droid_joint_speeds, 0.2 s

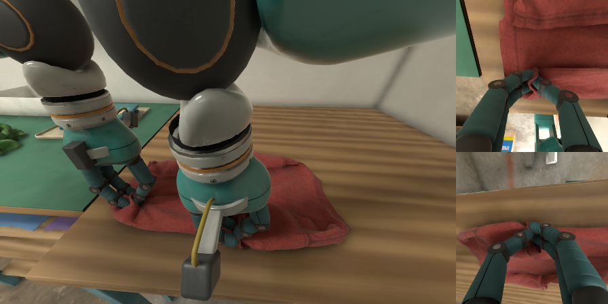R joints 85 23 -87 111 71 -88 18, 309 10 34, 10 -12 -99, 1 99 -12, 0, tips 0 -5 146, 12 3 146, -12 6 148. L joints 69 63 -76 122 -106 78 -12, 352 194 33, 0 1 -100, 4 -100 -1, 0, tips 0 8 147, 12 -6 148, -12 -5 147. Torso joints 483. Base. Head 6 36. Camera 196 9 255, 81 8 -58, 10 -100 0

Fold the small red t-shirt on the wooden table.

[-0.09, 0.38, 0.32, 0.09, 0.27, 0.18, -0.06, 1.00, 0.000, 0.000, 0.000, 0.000, 0.000, 0.000, 0.000, 0.000, 0.000, 0.05, 0.07, 0.05, 0.07, 0.09, 0.05, 0.00, 1.00, 0.000, 0.000, 0.000, 0.000, 0.000, 0.000, 0.000, 0.000, 0.000, 0.000, 0.000, 0.000, 0.00, 0.00, 0.00]
